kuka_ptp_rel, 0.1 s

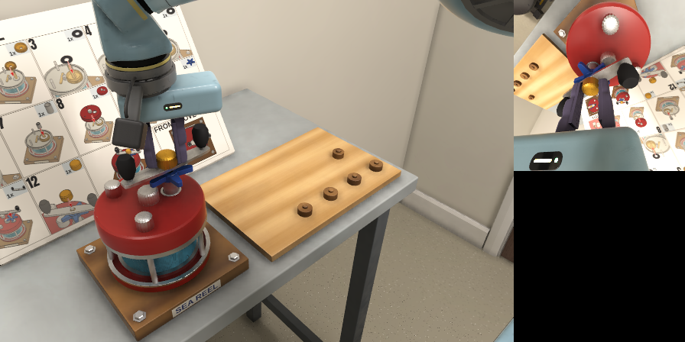R joints -67 49 -57 82 18 85 4, 531 336 166, 1 0 -100, 40 92 0, 22. Torso joints 473. Camera 137 515 449, 62 -52 -59, -65 -76 -1

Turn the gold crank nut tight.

PTP_REL {A1 -1.12, A2 2.29, A3 -4.13, A4 0.05, A5 2.44, A6 2.64, A7 8.78}
GRIP(0.0)
SET_torso({t1 1.6})
